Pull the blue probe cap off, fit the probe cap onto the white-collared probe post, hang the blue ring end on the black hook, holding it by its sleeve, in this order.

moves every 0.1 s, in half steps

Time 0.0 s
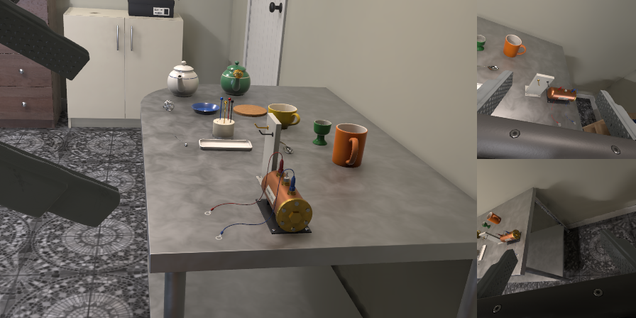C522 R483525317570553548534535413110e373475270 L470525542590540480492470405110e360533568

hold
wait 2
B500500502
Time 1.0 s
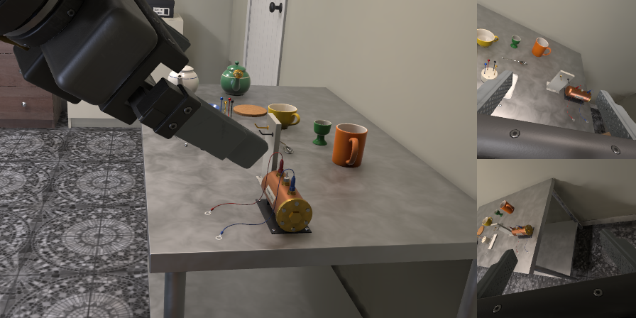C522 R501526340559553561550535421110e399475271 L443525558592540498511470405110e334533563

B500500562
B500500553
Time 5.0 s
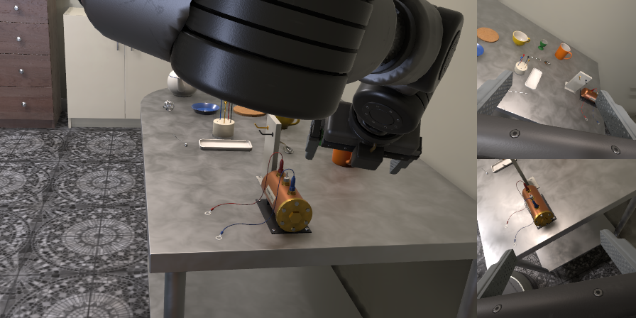C522 R546570426502567574599506492110e506509323 L421525567591540512526470408110e309533553

R484542605495474493500
R480536596495476493500e532532591
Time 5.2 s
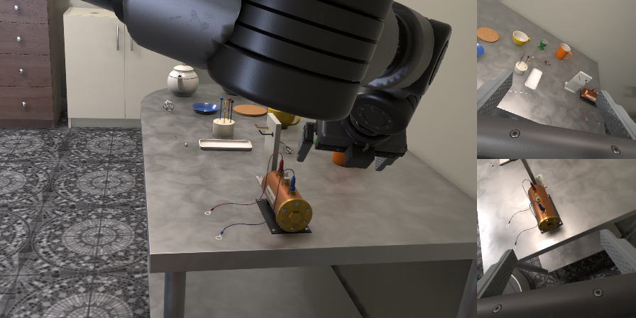C522 R545575437497568573600504501110e511512333 L421525567591540512526470408110e309533554

R476532587495478493500e525530585
R476528576496480495500e520522578
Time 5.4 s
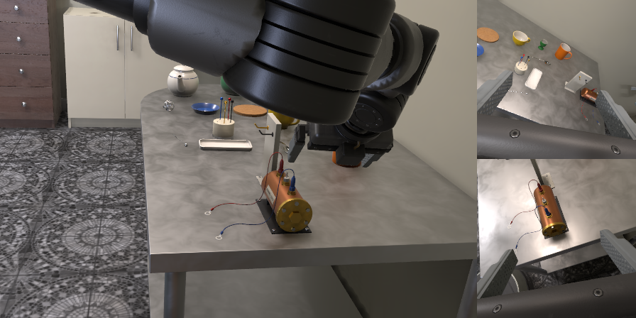C522 R542578446492570571600502509110e514515343 L421525567591540512526470408110e309533554

R477522563499484496500e514516563
R479516551499486498500e507514549
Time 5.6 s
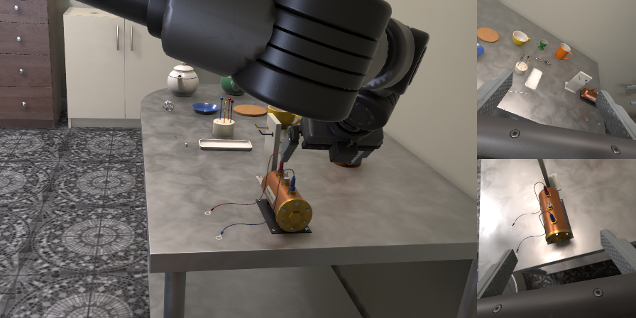C522 R540580452489570570599501515110e515517349 L421525567591540512526470408110e309533554

R484512536499490498500
R490506523499494498500
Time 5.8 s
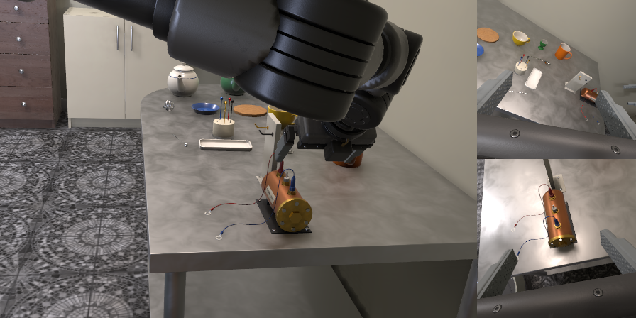C522 R538581456487570570598500518110e516518354 L421525567591540512526470408110e309533554

hold
hold
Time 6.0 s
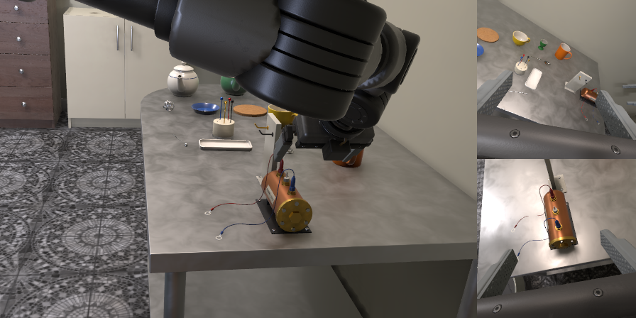C522 R538581456487571570598500519110e516518355 L421525567591540512526470408110e309533554

R500500500
R500500500
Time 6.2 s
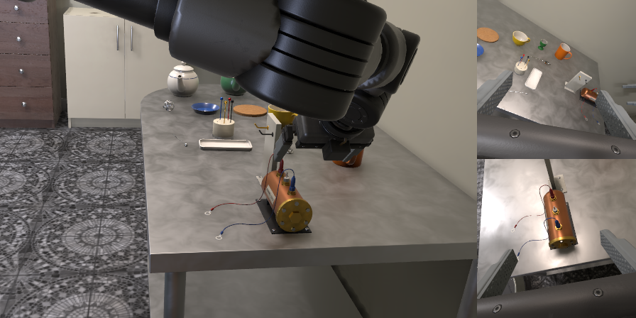C522 R538581456487570570598500519110e516518355 L421525567591540512526470408110e309533554

hold
hold
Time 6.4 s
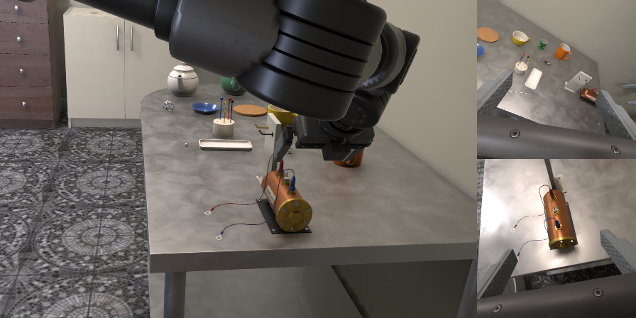C522 R538581456487571570598500519110e516518355 L421525567591540512526470408110e309533554

hold
hold
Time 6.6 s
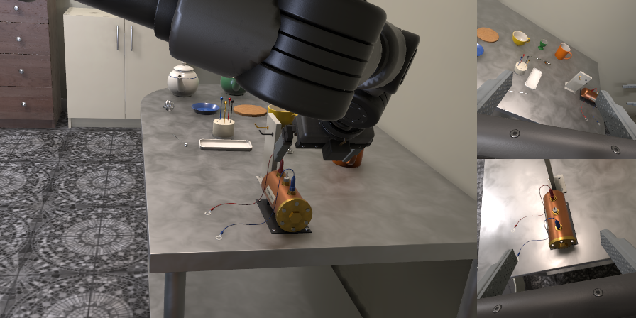C522 R538581456487571570598500519110e516518355 L421525567591540512526470408110e309533554

hold
R497510510500500500460
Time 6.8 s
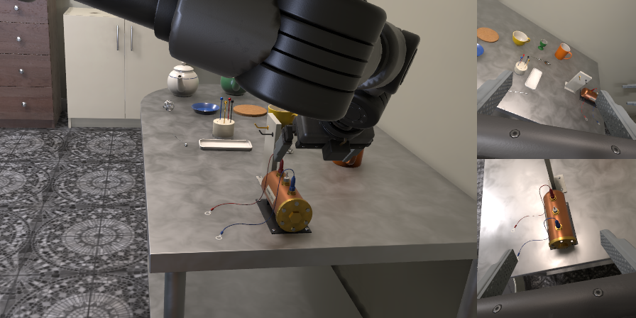C522 R538581457487570570598500518110e516518355 L421525567591540512526470408110e309533554

R497520519500500500460
R495530530500500500460
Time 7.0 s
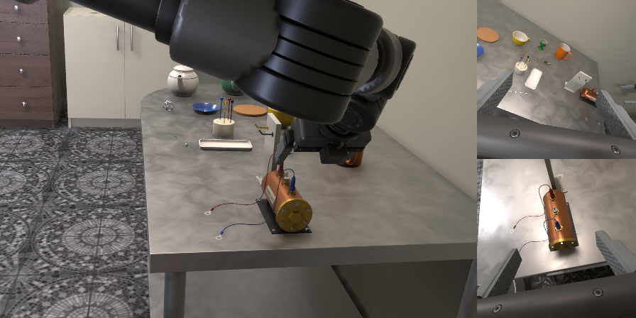C522 R538584459487571570598500519091e516520357 L421525567591540512526470408110e309533554

R495534536500500500460
R493538537500500500460
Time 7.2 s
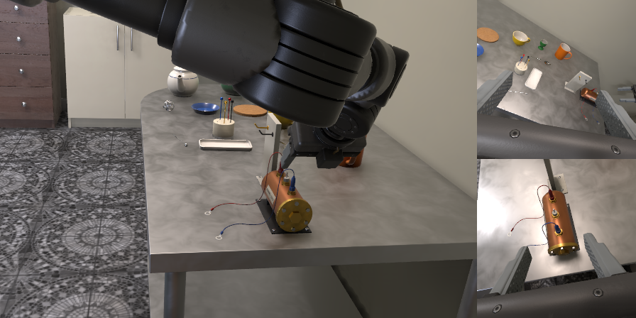C522 R537588463486571570598500519063e516522361 L421525567591540512526470408110e309533554

R493538537499500498460
R491538538499500498468
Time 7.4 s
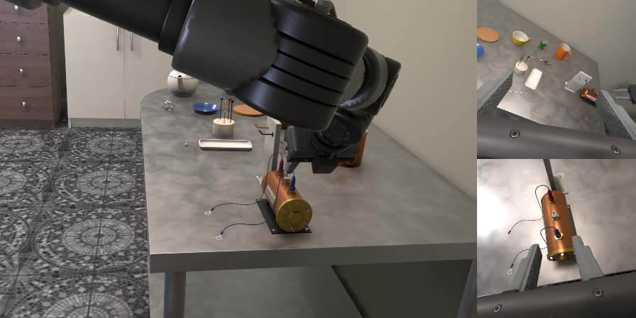C522 R536592467487571569598500519034e516524365 L421525567591540512526470408110e309533554

R492540540
R494540539
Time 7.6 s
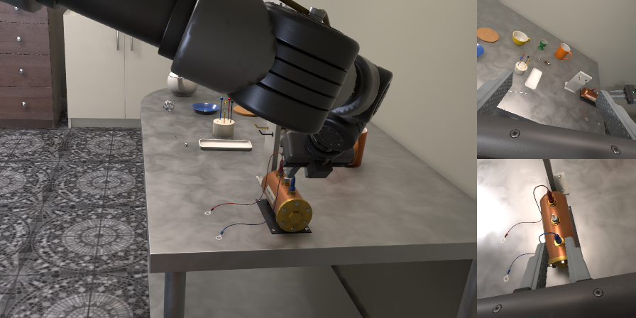C522 R535596471487571569598500519023e515526370 L421525567591540512526470408110e309533554

R493538537
R494530528
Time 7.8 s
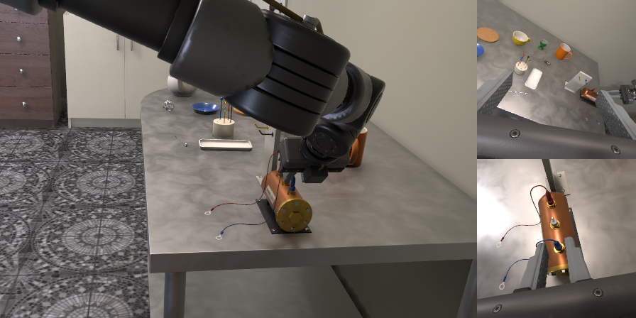C522 R535600475487571569598500519023e514529374 L421525567591540512526470408110e309533554

R495520521
hold
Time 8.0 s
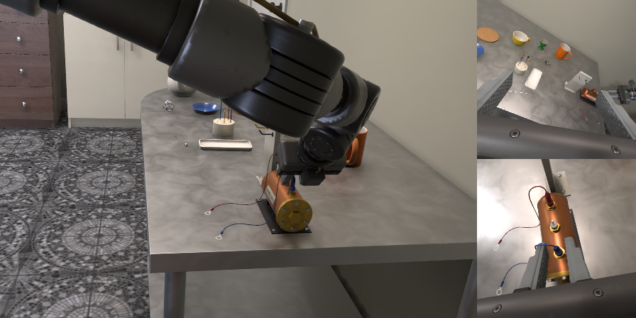C522 R534602477487571569598500519023e513530377 L421525567591540512526470408110e309533554

R499504503
hold
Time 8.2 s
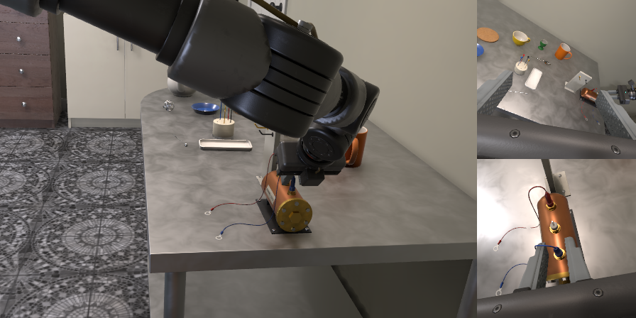C522 R534602477487571569598500519023e513530377 L421525567591540512526470408110e309533554

R499500498500500500476
hold
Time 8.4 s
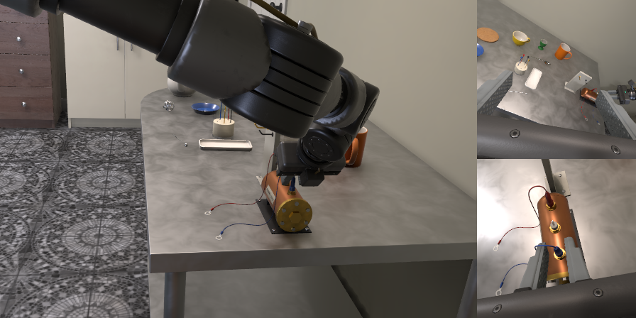C522 R534602476487571569598500519015e513530377 L421525567591540512526470408110e309533554

hold
R500500500
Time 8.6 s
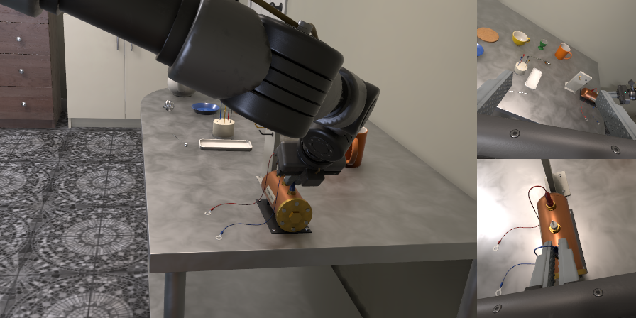C522 R534602476487571569598500519007e513530377 L421525567591540512526470408110e309533554

hold
hold
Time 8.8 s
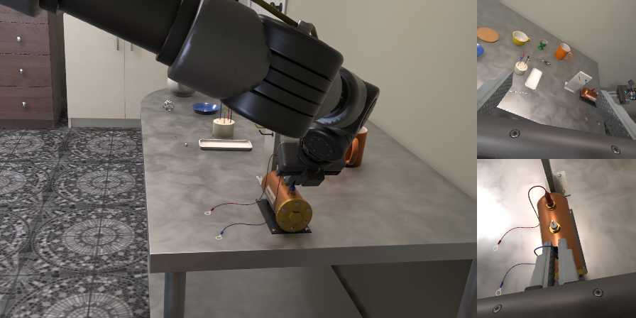C522 R534602476487571569598500519007e513530377 L421525567591540512526470408110e309533554

hold
hold
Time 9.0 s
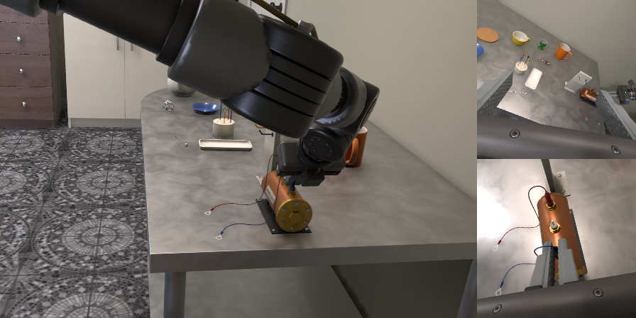C522 R534602476487571569598500519007e513530377 L421525567591540512526470408110e309533554

hold
hold
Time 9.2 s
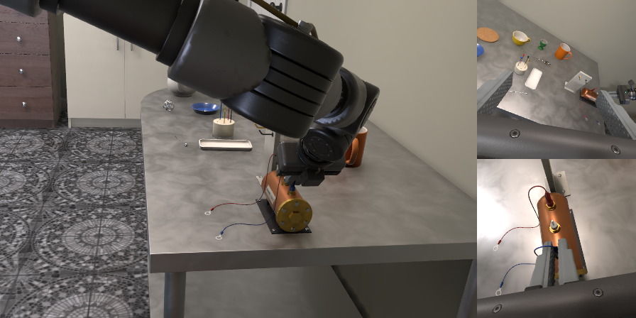C522 R534602476487571569598500519007e513530377 L421525567591540512526470408110e309533554

hold
R500498500
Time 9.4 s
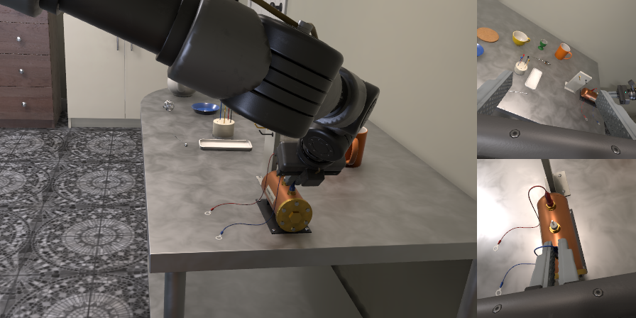C522 R534602476487571569598500519007e513530377 L421525567591540512526470408110e309533554

R500492500
R500482500
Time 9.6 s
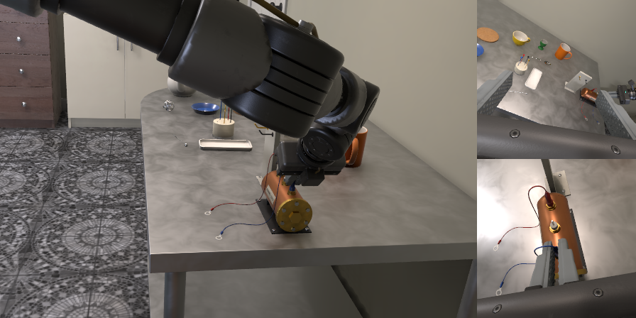C522 R534602476487571569598500519007e513530377 L421525567591540512526470408110e309533554

R500472500
R500464500
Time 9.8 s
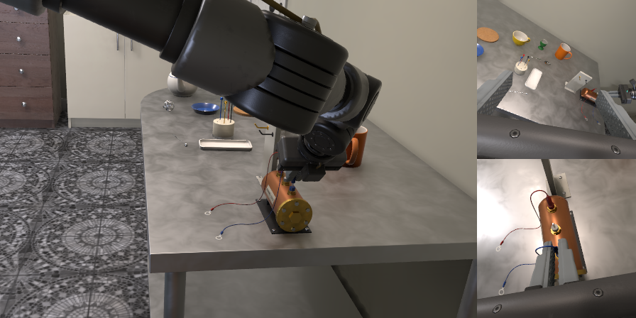C522 R534598476487571569598500519007e514529377 L421525567591540512526470408110e309533554

R500462500
R498468501
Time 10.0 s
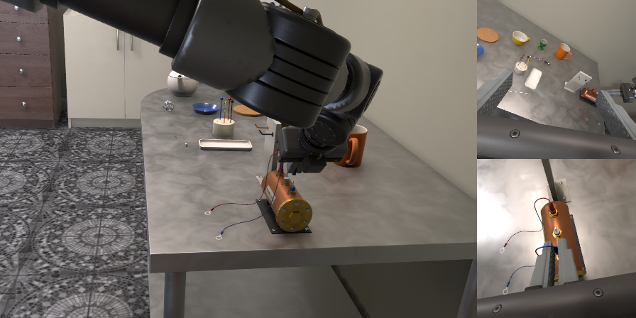C522 R534595476487571569598499519007e515527376 L420525567591540512526470408110e309533554

R499476509
R498484518
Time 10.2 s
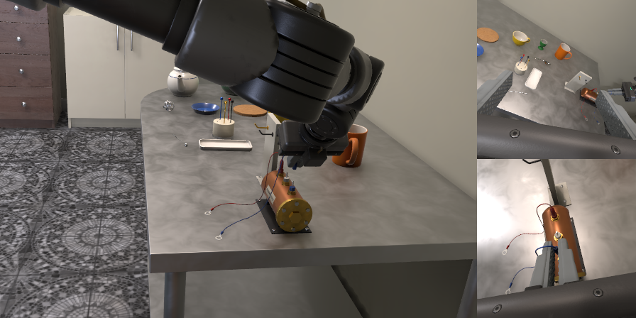C522 R534592478487571569598500519007e515526375 L421525567591540512526470408110e309533554

R494494533
R490504545
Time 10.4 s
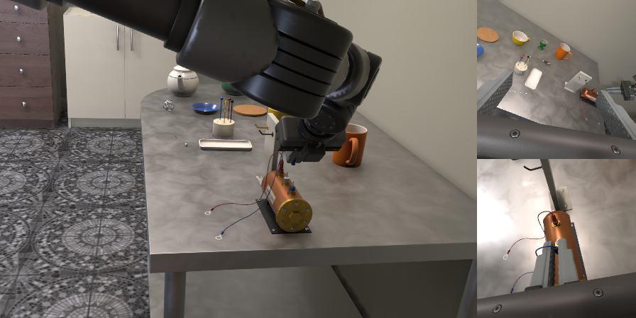C522 R533592481487571569598500519007e515525378 L421525566591540512526470408110e309533554

R491516542
R495522530
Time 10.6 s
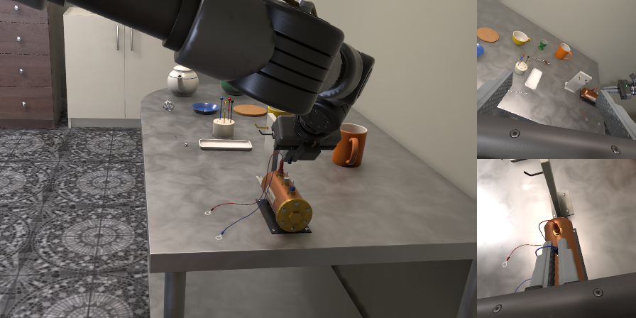C522 R533594485487571569598500519007e514526383 L421525567591540512526470408110e309533554

R497524514
R499522503
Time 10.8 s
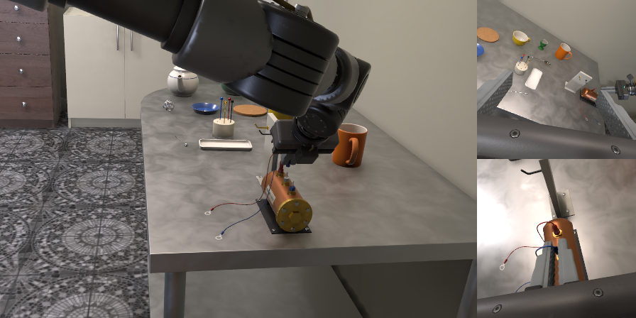C522 R532596487487571569598500519007e513527385 L421525567591540512526470408110e309533554

R499514498
hold
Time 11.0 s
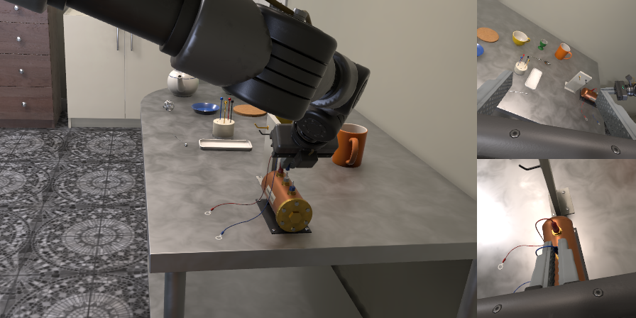C522 R532598486487571569598500519007e513528386 L421525566591540512526470408110e309533554

hold
hold
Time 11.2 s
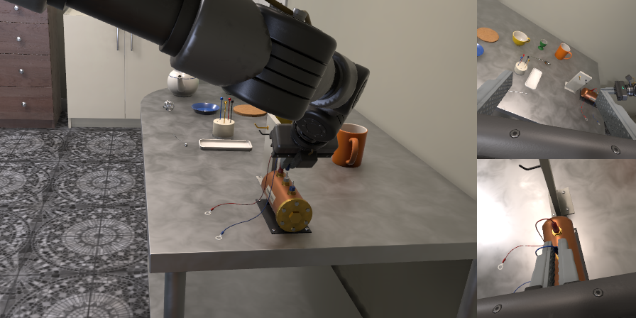C522 R532598487487571569598500519007e513528386 L421525567591540512526470408110e309533554

hold
hold
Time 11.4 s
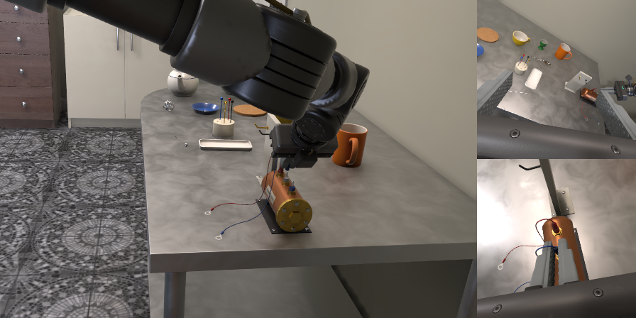C522 R532598487487571569598500519007e513528386 L421525567591540512526470408110e309533554

hold
hold
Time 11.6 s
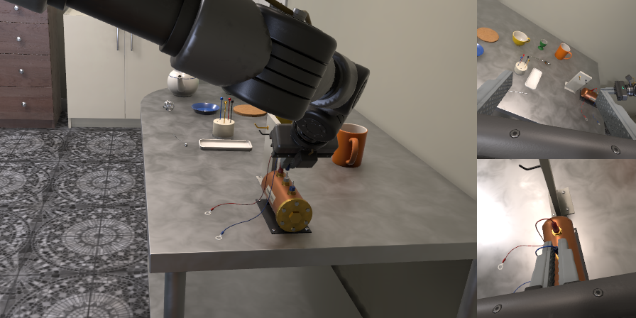C522 R532598486487571569598500519007e513528386 L421525567591540512526470408110e309533554

hold
hold
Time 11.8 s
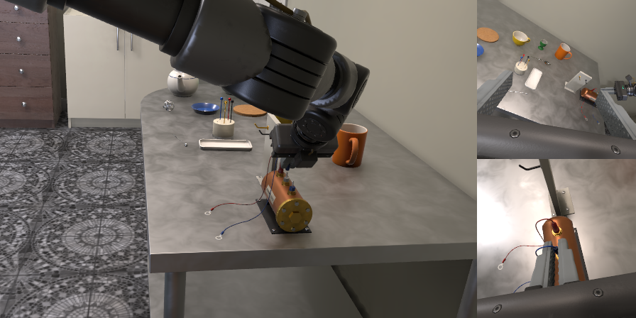C522 R532598487487571569598500519007e513528386 L421525567591540512526470408110e309533554

hold
hold
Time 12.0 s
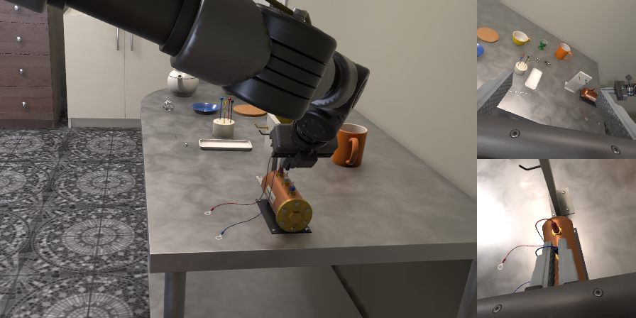C522 R532598487487571569598500519007e513528386 L421525567591540512526470408110e309533554

hold
hold
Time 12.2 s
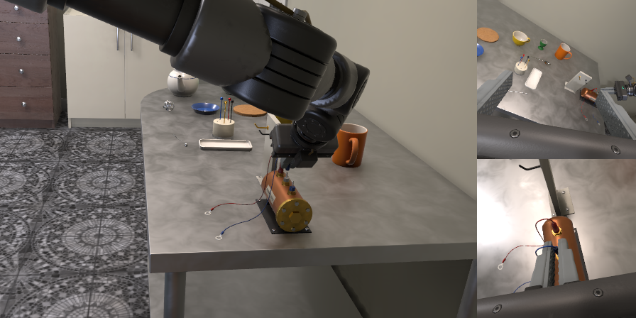C522 R532598486487571569598500519007e513528386 L421525567591540512526470408110e309533554

hold
hold
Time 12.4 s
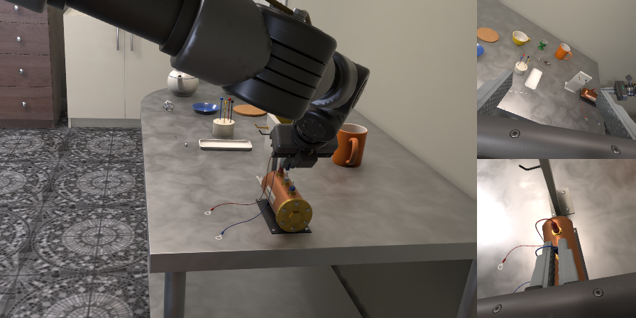C522 R532598487487571569598500519007e513528386 L421525567591540512526470408110e309533554

hold
hold
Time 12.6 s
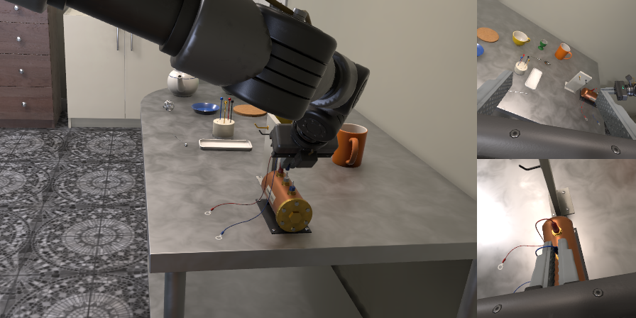C522 R532598486487571569598500519007e513528386 L421525567591540512526470408110e309533554

hold
hold
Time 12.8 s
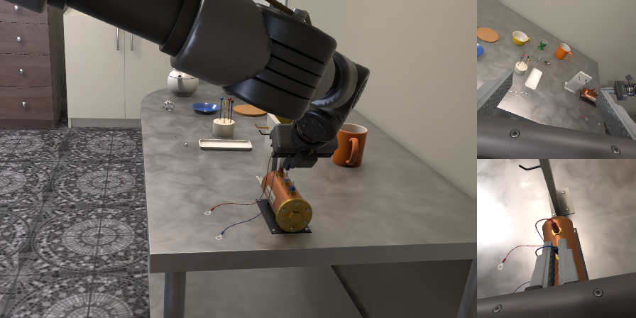C522 R532598486487571569598500519007e513528386 L421525567591540512526470408110e309533554

hold
hold
